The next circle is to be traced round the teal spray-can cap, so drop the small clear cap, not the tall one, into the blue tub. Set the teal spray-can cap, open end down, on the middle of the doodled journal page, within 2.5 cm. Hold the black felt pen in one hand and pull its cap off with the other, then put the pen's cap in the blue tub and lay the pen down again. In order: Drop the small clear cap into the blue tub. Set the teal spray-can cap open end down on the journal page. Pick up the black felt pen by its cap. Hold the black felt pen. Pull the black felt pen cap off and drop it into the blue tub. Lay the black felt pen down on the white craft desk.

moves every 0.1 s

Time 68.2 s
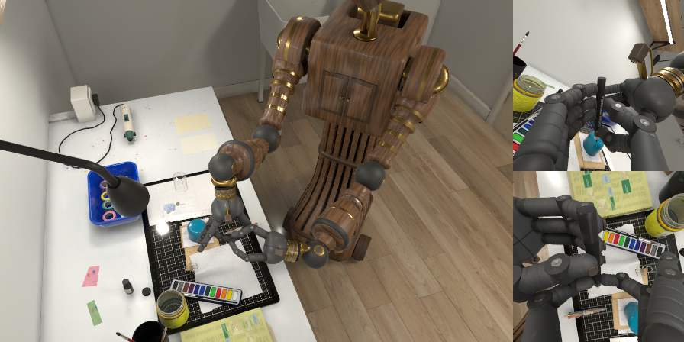C547 R486759420509591460402500479006t500485628i523590639m500509630r477590639e512743514 L489748412402480506517442580006t500514644i523490646m500491646r477491646e596750478

Ri500498501r500497502 L501500501t500501500i500499500m500499500r500499500
R500499500r500496502 Lt500502500i500498500m500498500r500498500
L503500500t500503500i500497500m500497500r500497500
L510502500t500503500i500496500m500496500r500496500
R500499501r500497502 L519504499t500512500i500487500m500487500r500487500
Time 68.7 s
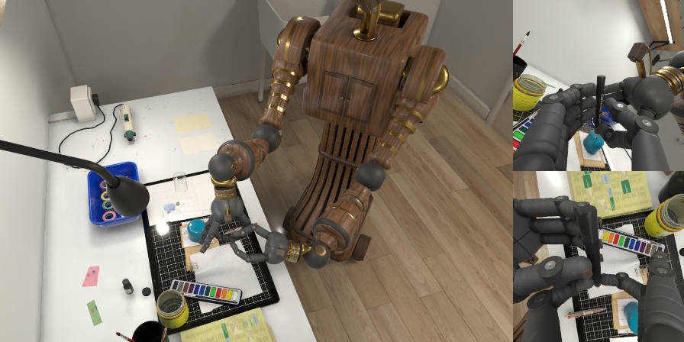C547 R485758420508591460402500479006t500485628i523584643m500509630r477585642e512743514 L491748412402480506517442580013t500518645i523487646m500487646r477488646e597752478

R497498507500500501500r500496502 L529505498t500519500i500480500m500480500r500480500
R494496515499501503500 L537506498t500515500r500482500
R489495524498501506500 L540506499
R483498532498502509500 L540507498m500495500
R477500539499502511500r500498501 L535508497
